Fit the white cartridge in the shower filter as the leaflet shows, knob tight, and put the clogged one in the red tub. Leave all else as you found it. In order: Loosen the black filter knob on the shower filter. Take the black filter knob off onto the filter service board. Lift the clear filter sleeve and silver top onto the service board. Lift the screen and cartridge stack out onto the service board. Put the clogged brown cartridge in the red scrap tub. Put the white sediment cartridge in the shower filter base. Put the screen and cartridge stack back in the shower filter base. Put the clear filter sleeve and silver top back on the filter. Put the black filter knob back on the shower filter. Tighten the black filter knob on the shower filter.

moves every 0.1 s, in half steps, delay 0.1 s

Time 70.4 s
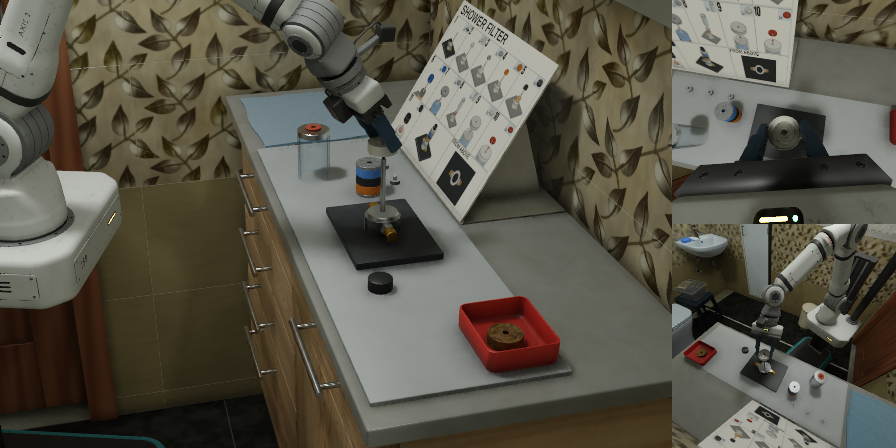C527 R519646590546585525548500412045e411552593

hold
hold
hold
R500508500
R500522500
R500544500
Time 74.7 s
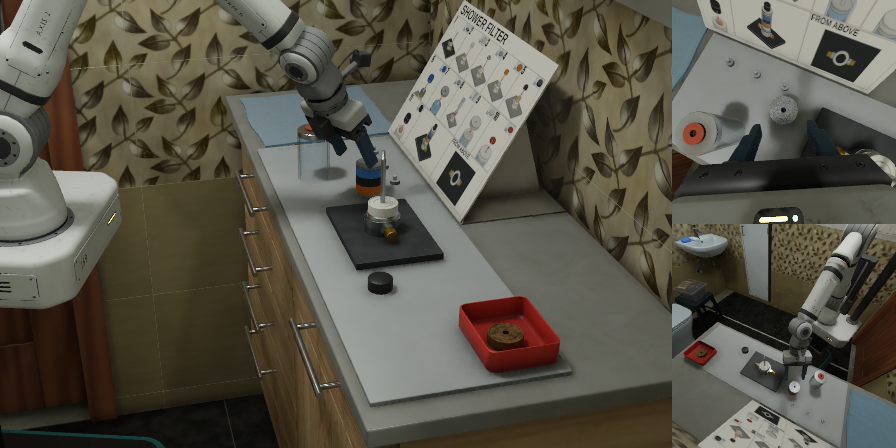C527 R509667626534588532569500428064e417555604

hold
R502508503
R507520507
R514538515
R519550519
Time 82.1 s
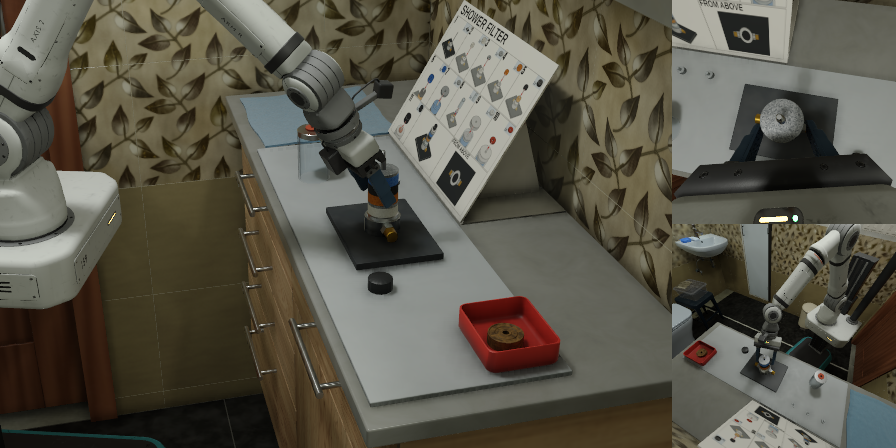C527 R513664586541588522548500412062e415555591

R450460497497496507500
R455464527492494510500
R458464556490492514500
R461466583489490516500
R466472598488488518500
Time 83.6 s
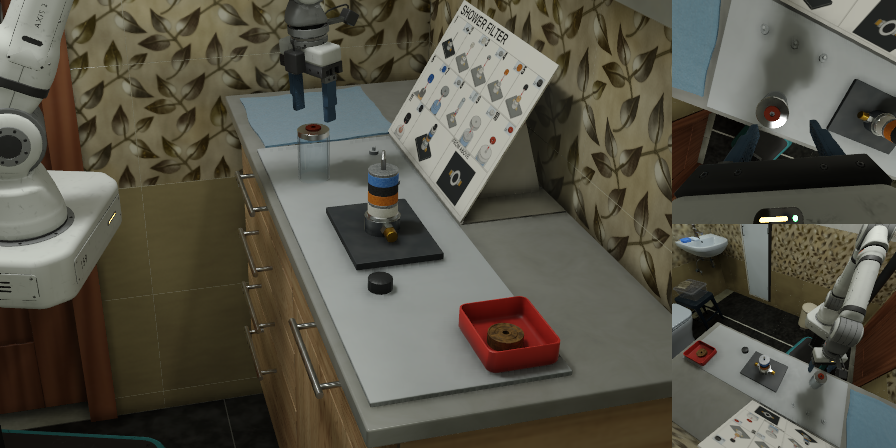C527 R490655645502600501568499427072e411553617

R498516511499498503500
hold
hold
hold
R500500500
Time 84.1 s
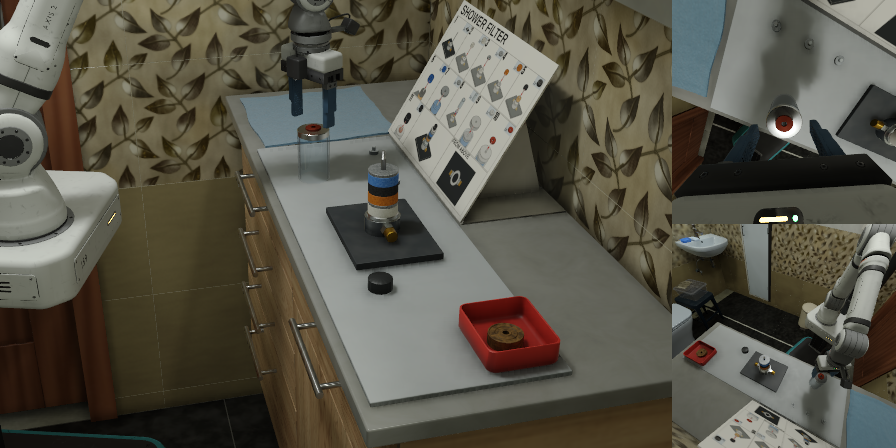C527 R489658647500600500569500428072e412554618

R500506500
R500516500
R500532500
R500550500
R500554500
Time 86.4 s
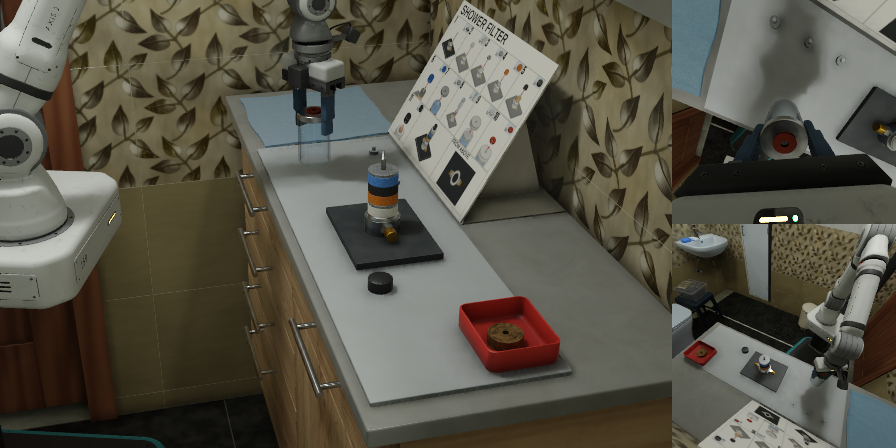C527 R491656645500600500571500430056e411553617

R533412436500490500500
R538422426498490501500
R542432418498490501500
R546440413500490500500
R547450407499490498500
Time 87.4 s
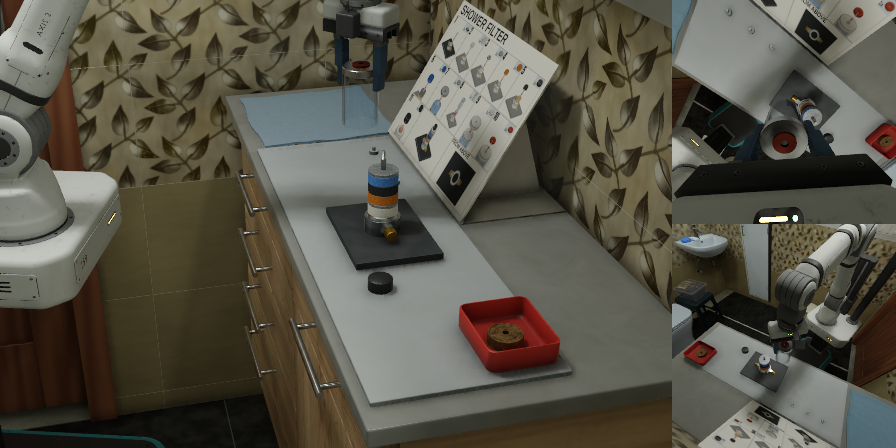C527 R512627602500600501583501444056e421557601

R534530438499492498500
R521542458
R510544482500498500500
R504534495
R500520500
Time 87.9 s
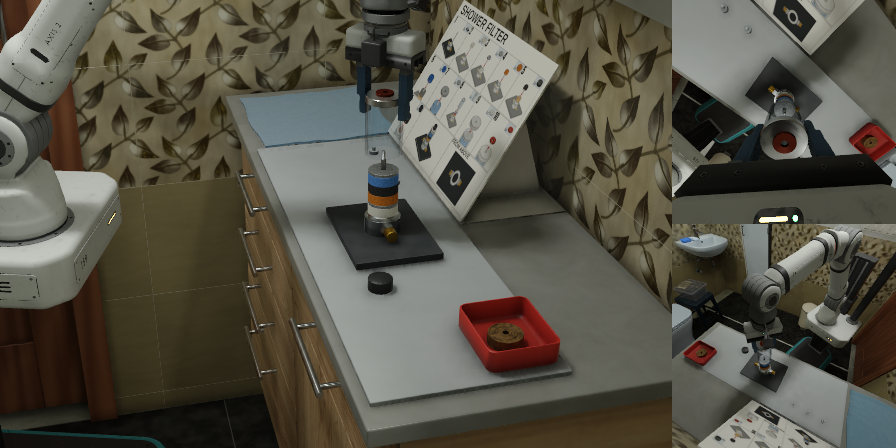C527 R519635589500600500585500448056e427561597

hold
hold
hold
hold
R500508500
R500518500
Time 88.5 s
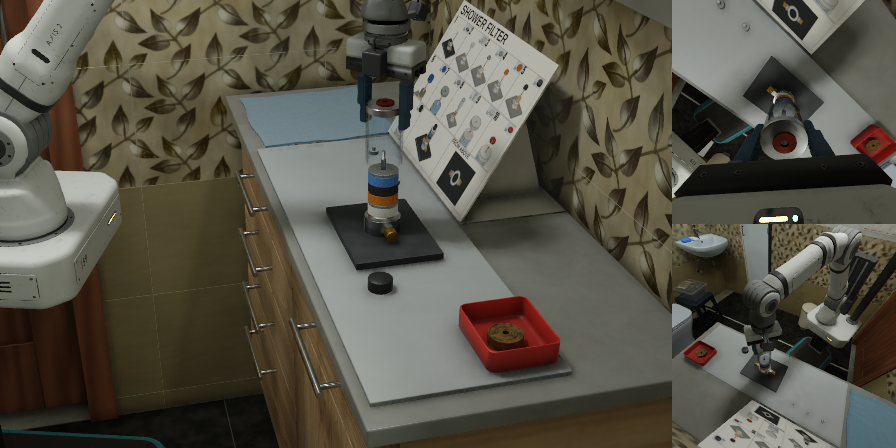C527 R519637589500600500585500447056e427561597

R500522500
R500518500
R498510501
hold
hold
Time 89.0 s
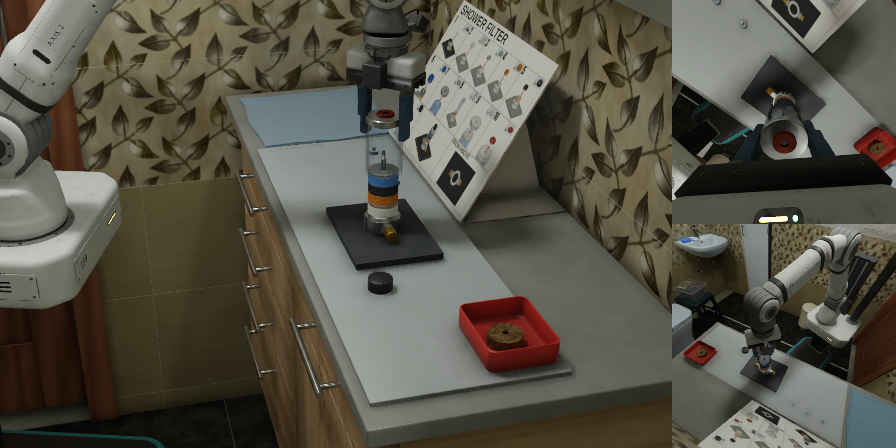C527 R519642590500600500585500447056e428562597

R500498500
R500500500
R500508500
R500520500
R500538500
R500552500
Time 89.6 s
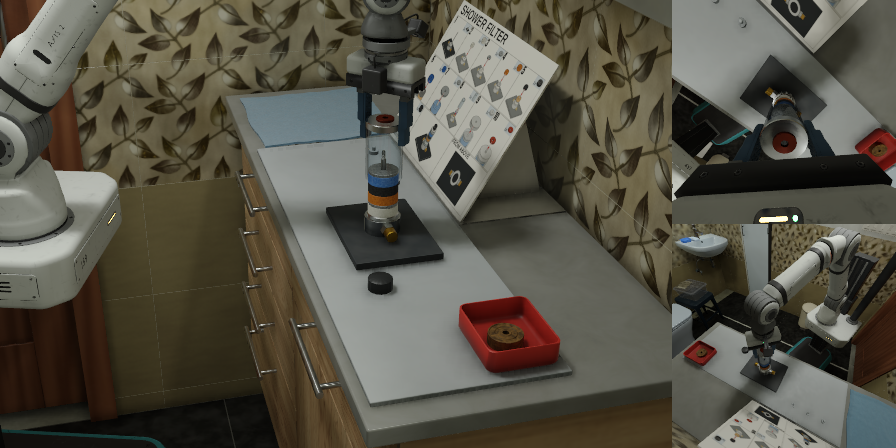C527 R519646590500600500585500447056e429563597

R500550500
R500542500
R500538500
R500538500
R500530500
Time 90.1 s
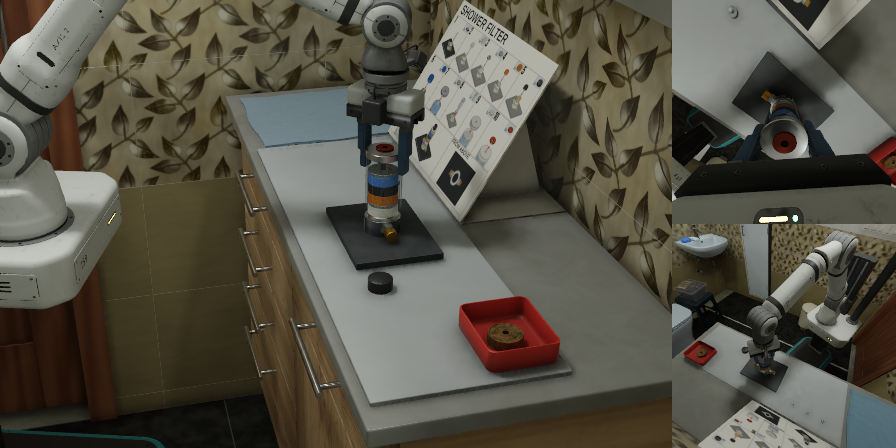C527 R519657589500600500585500447056e432565597

R501524502
hold
R501502502
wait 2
R503502501500500500511
R503500501500500500514
hold
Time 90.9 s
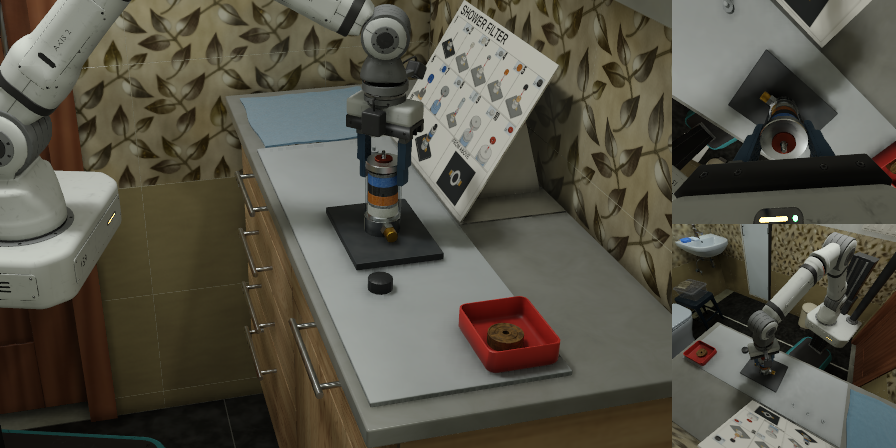C527 R519660590500600500585500447057e432565597

hold
hold
R497496499
R497486499
R497470499
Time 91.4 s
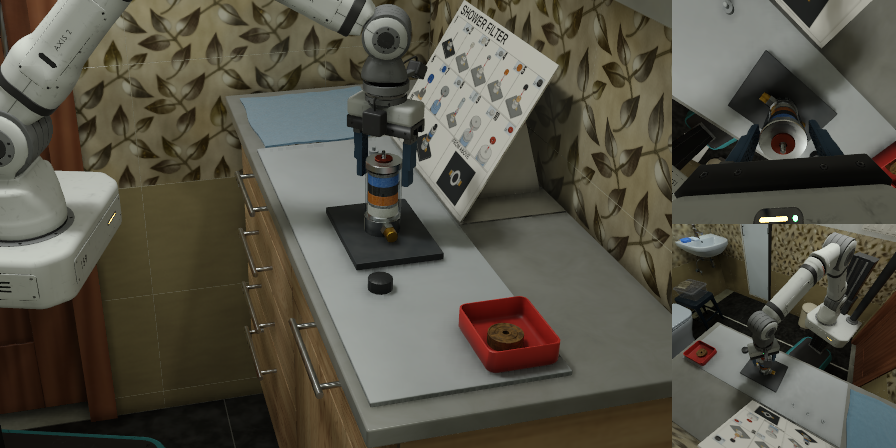C527 R519659590500600500585500447070e432565597

R500446500
R501430497500496500486
R499432484500488500500
R494446466500480500500
R495472441500474500500
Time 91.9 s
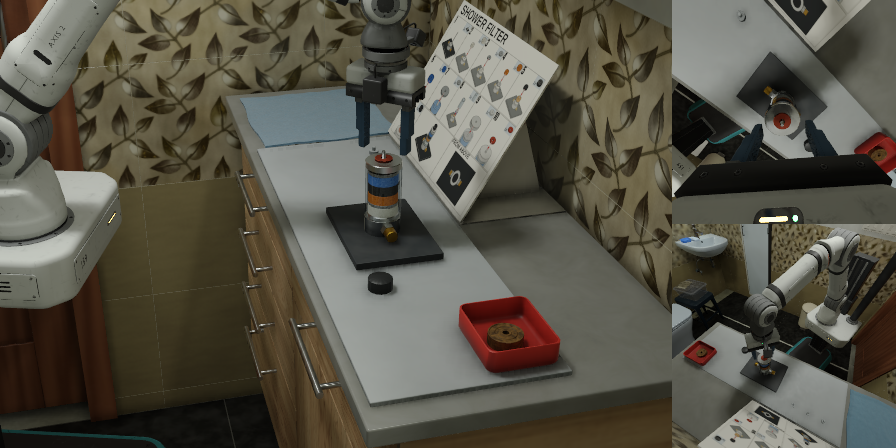C527 R518644586500600500589500454056e428562596

R495492422500470500500
R496518410500466500500
R495536403498464501500
R495554408498462501500
R495566415499462498500
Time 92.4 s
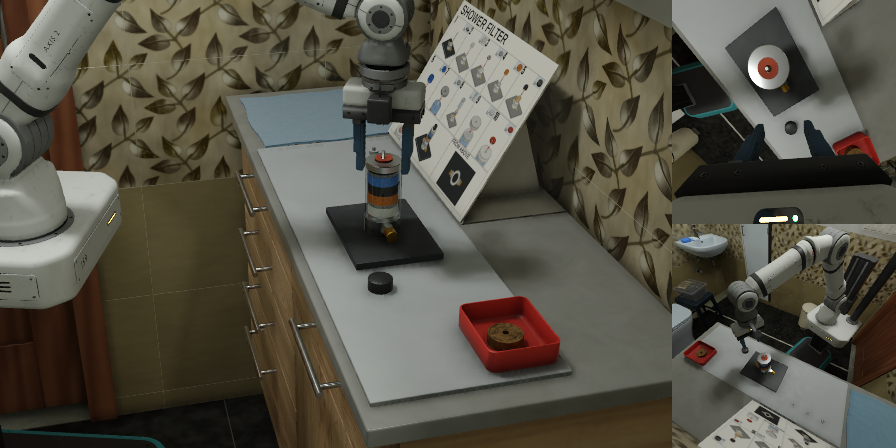C527 R517650564499600500599501483056e430565587

R496578427499462498500
R496586438500462500500
R498590456498464501500
R498586471499468498500
R497564485499476498500
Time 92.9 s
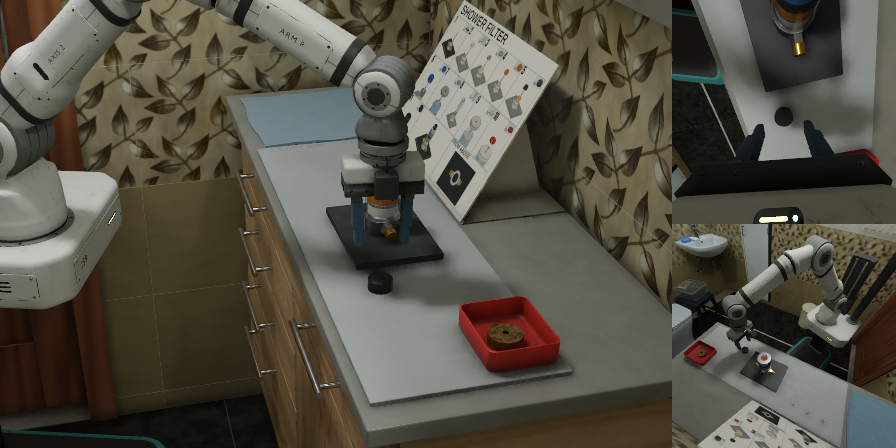C527 R516672550500600500599500516056e436572578

R500542493499484498500
R502520499
R500506500500498500500
hold
hold
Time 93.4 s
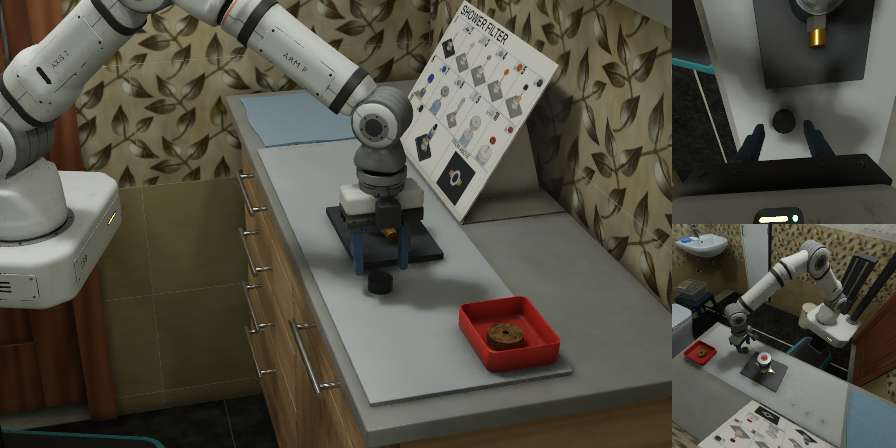C527 R516677549500600500597500523056e438574577

hold
R500514500
R500528500
R500536500
R500532500
R498522501
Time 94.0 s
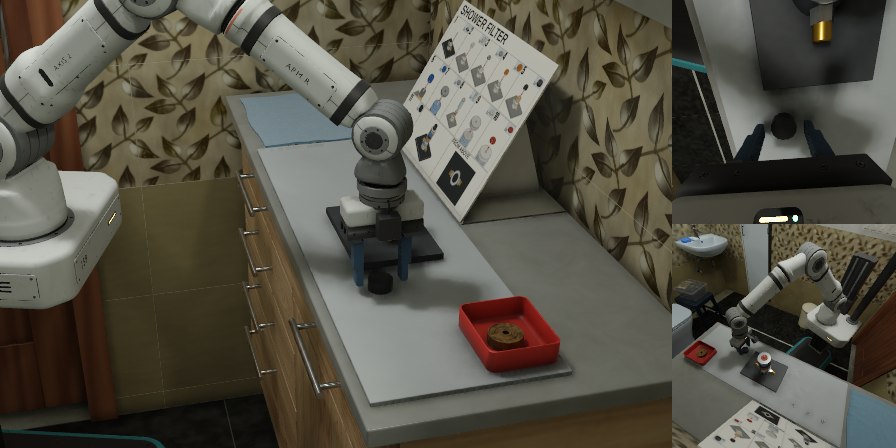C527 R516684549500600500597500523056e440577577

hold
hold
R500498500500500500468
hold
hold
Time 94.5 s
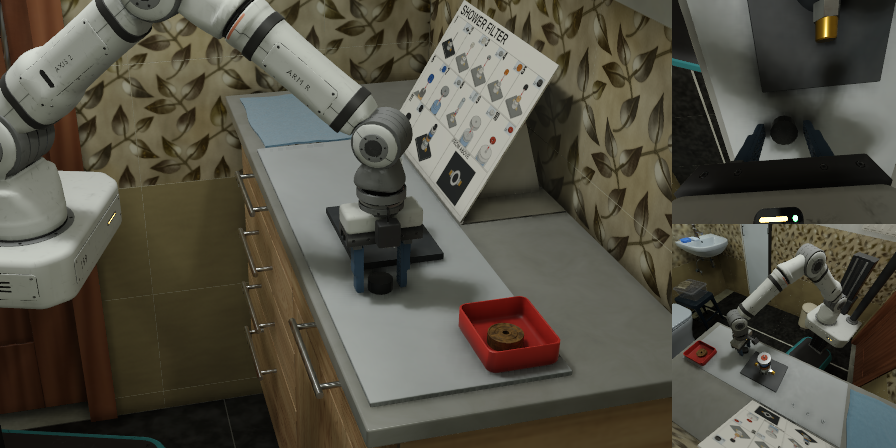C527 R516685549500600500597500523045e440577577

hold
hold
hold
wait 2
R500486500
R498468501500498500500
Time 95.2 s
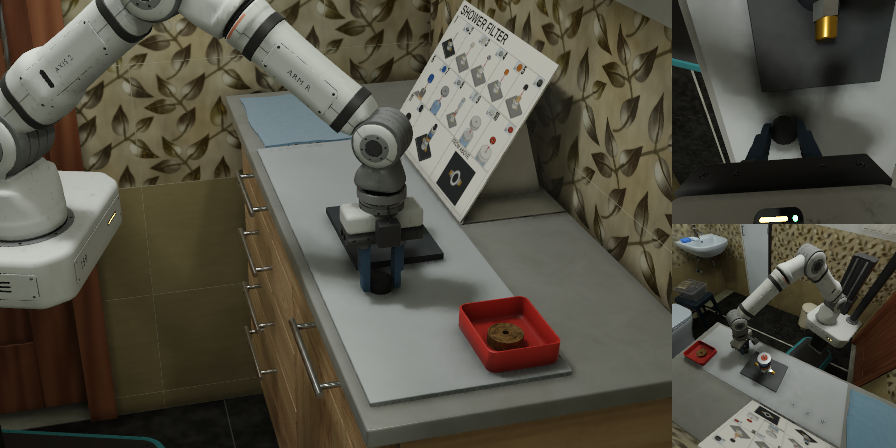C527 R516684549500600500597500523035e440577577

R499440506500486500500
R500418512500474500500
R502402525500468500500
R500400540500464500500
R500404555500462500500
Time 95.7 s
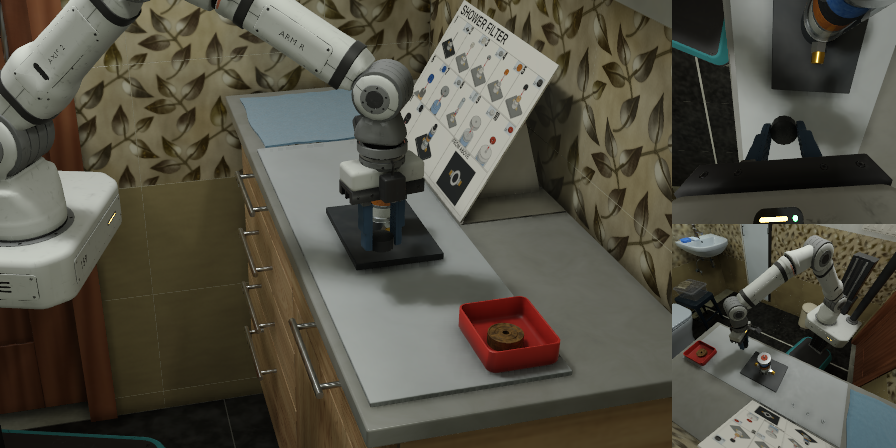C527 R516663554500600500590500544035e433569581

R502412565500462500500
R505422578500462500500
R505432585500462500500
R505444592501462502500
R504456595501462502500
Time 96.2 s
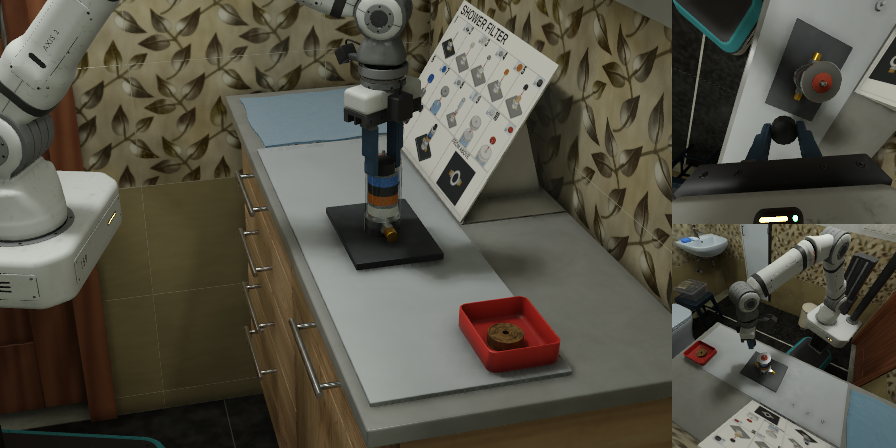C527 R517644574500600500570500572035e428563591

R505480585500468500500
R504500569500474500500
R502516544500482500500
R501522523500488500500
R500516507
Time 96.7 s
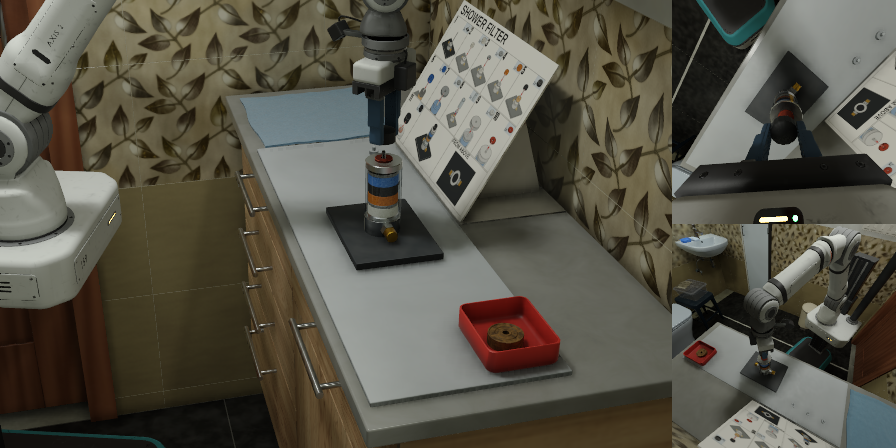C527 R518644589500600499553501585035e428562598

hold
R500500500
hold
hold
R500506500
R500514500
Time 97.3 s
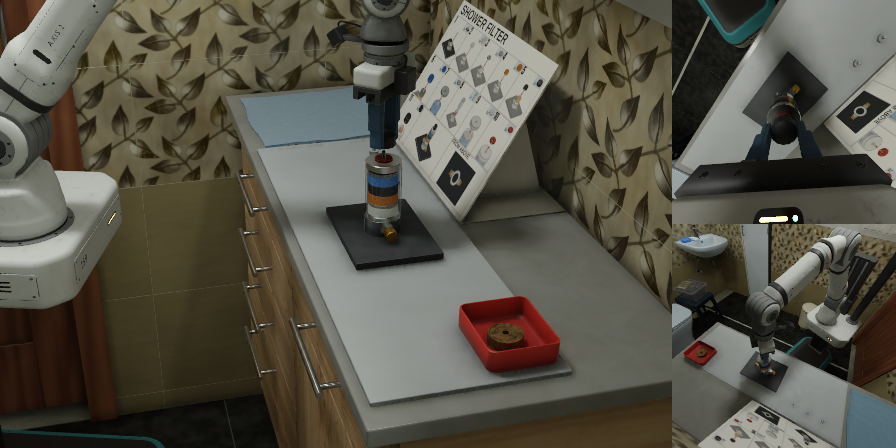C527 R519645590500600499553500585035e428562598

R500518500
R500514500
hold
R500506500
hold
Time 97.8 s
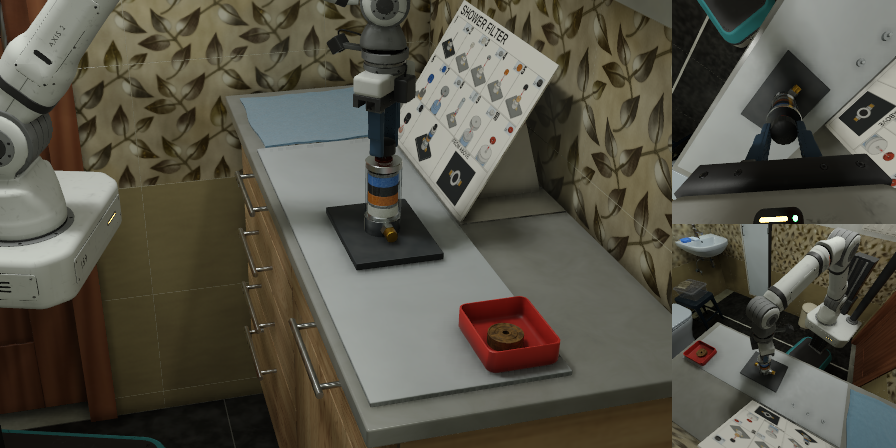C527 R519648589500600499553500585035e429563598

hold
R500504500
R500508500500508500500
R500508500500544500500
R501502502502584499500
R501502502502606499500
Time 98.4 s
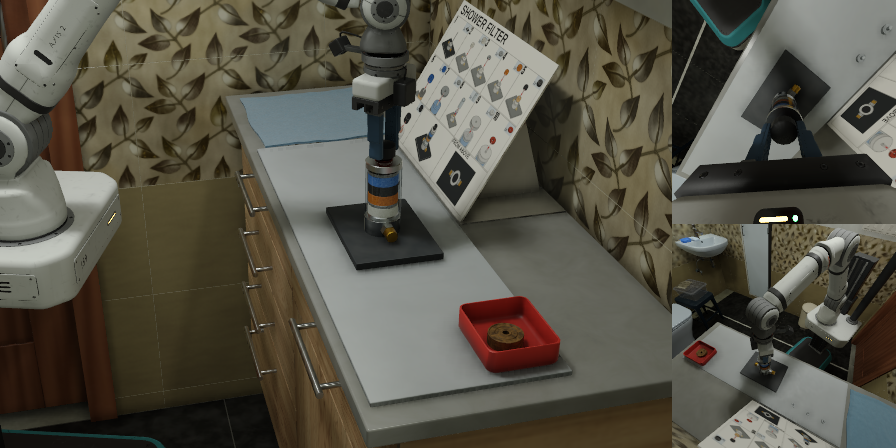C527 R519649589500600499569500573035e429563597

R501502502500612500500
R501502502502612499500
R501502502502610499500
R501502502502610499500
R501502502502610499500
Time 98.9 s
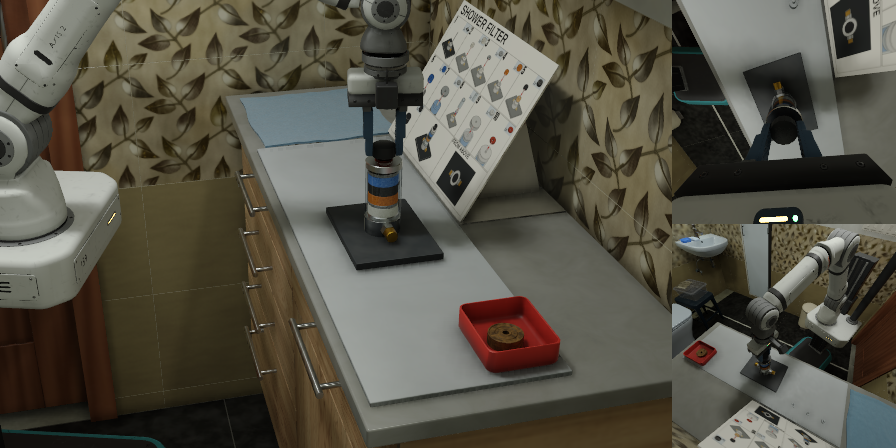C527 R518649589500600499599500483035e429563597

R501502502502612499500
R501502502502612499500
R501502502502612499500
R501502502502610499500
R501504502502610499500
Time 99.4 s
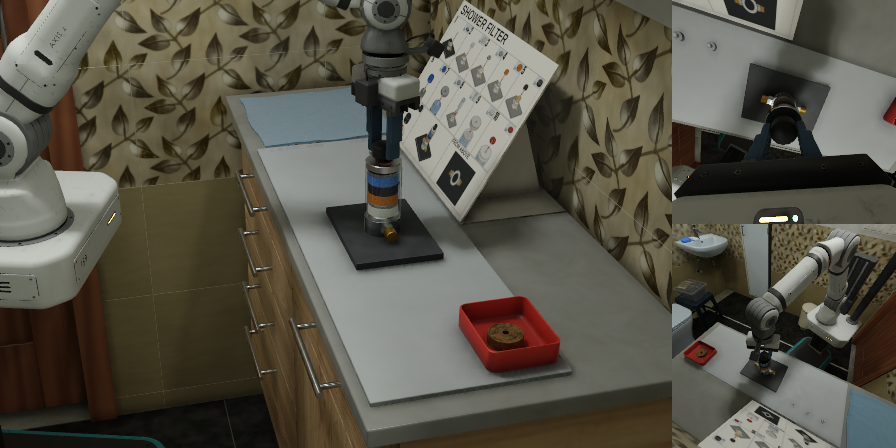C527 R518649589499600500539500408035e429563597

R501504502502612499500
R501504502502612499500
R501502502502610499500
R501502502502610499500
R501502502502612499500
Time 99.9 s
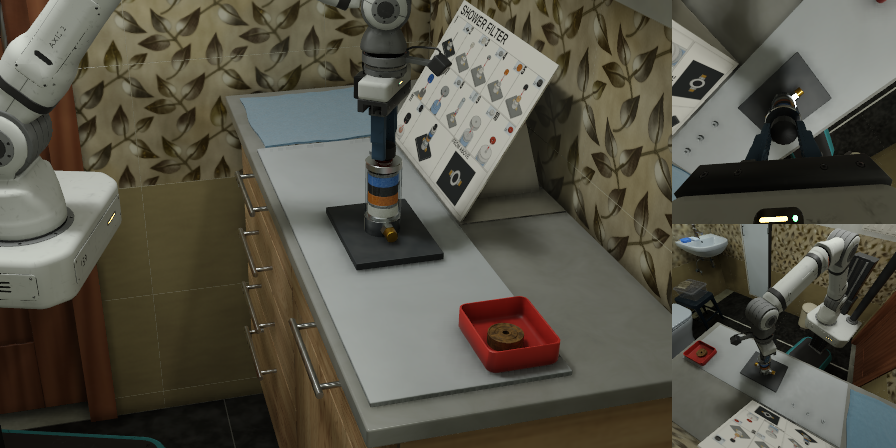C527 R518649589499600500445500417035e429563597

R501502502502612499500
R501502502502612499500
R501502502502610499500
R501502502500610500500
R501502502500612500500
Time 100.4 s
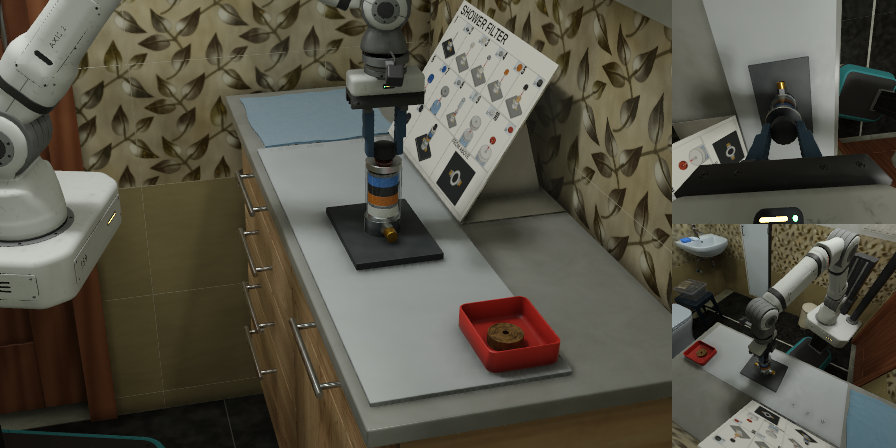C527 R518649589499600500400499501035e429563597

R501502502501612497500
R501502502501610497500
R500502500500610500500
R500502500500612500500
R500502500500604500510
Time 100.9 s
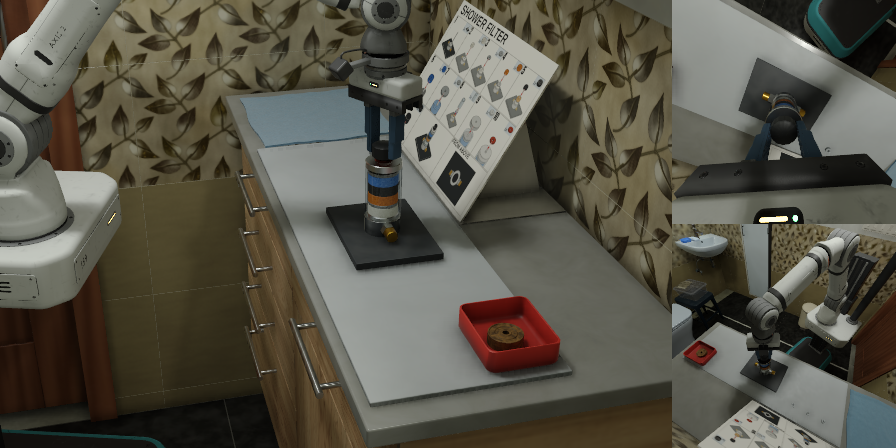C527 R519649589500600500446500584035e429563597

R501502502500568500508
hold
hold
R499498498499492498507
R499500498499454498500
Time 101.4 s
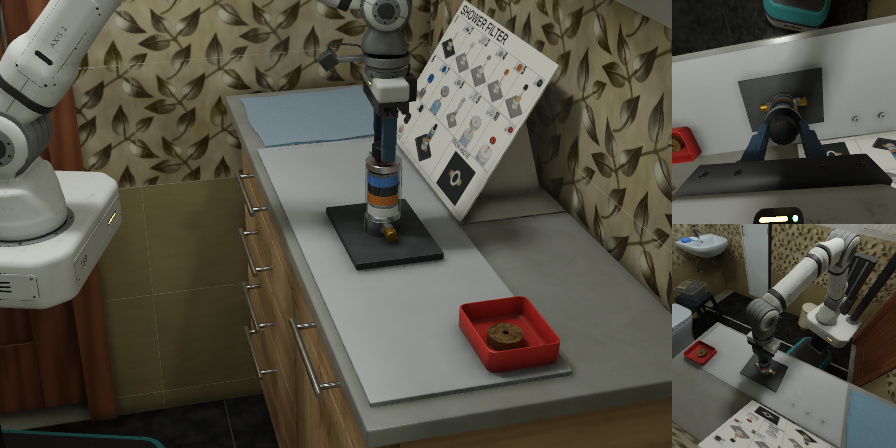C527 R519650590500600500483500599043e429563597

R500500500500412500500
R500500500500390500500
R500498500500386500500
R500498500500386500500
R500498500500386500500
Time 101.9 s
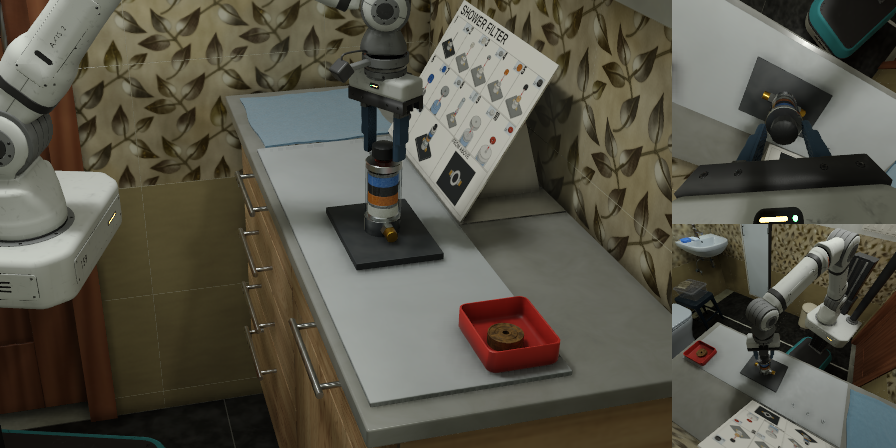C527 R519649590500600500416500555050e429563597

R500500500500384500500
R499498498500384500500
R500498500500386500500
R500500500498386501500
R500500500497386499500
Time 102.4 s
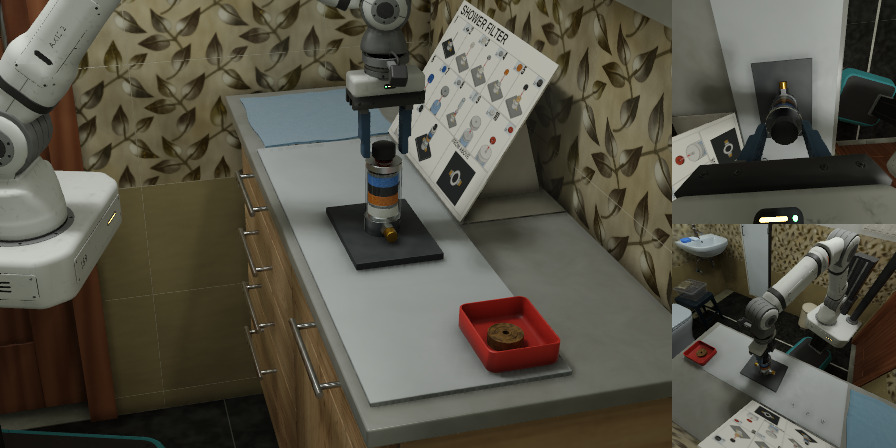C527 R519649589500600501410500457050e429563597

R500500500500384500500
R500498500500384500500
R500498500500386500500
R498498501500386500500
R497500499500386500500
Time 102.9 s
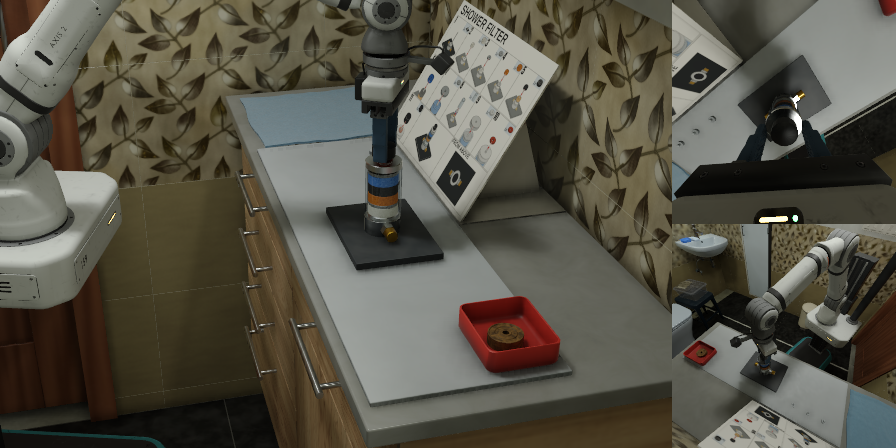C527 R519649590500600500490500400050e429563597

R499500498500386500500
R500500500499386498500
R500500500499384498500
R500500500498384501500
R500500500498386501500
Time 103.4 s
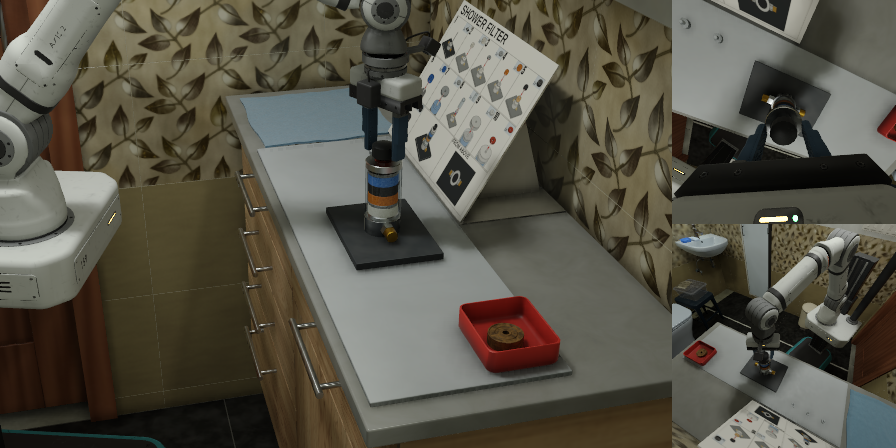C527 R519649589500600500580500441050e429563597

R500500500500386500500
R498498501499386498500
R500498500499384498500
R500500500500384500500
R500500500500386500500
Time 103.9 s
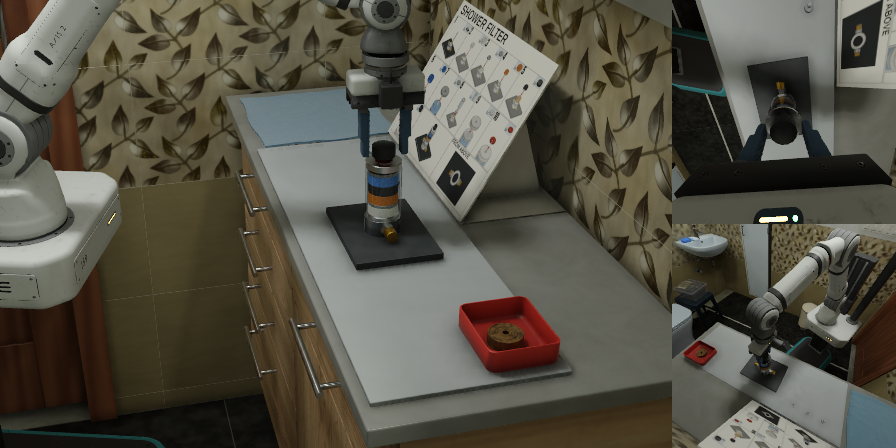C527 R519649590500600500592500538050e429563597

R500500500500386500500
R500498500500392500500
R500500500500430500500
hold
hold
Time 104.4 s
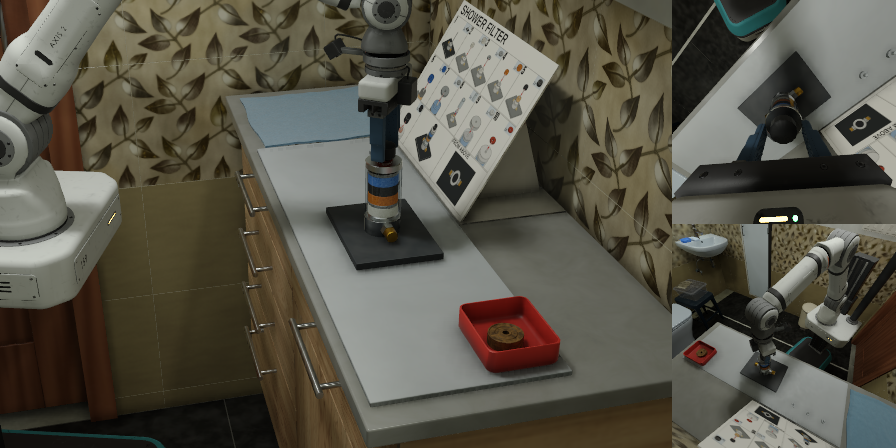C527 R519649589500600500535500594050e429563597

R500498500500500500474
hold
hold
hold
hold
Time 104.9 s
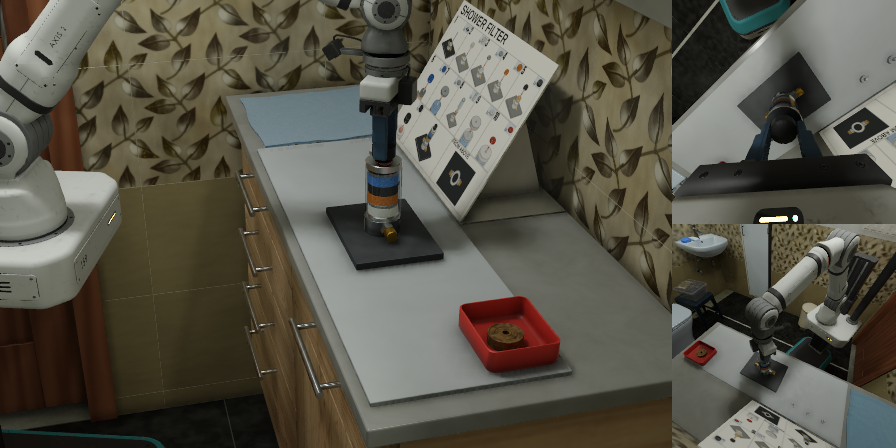C527 R519649589500600500535500594034e429563597

hold
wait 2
R498500501500546500500
R498500501500592500500
R498500501500614500500
R499500503500616500500
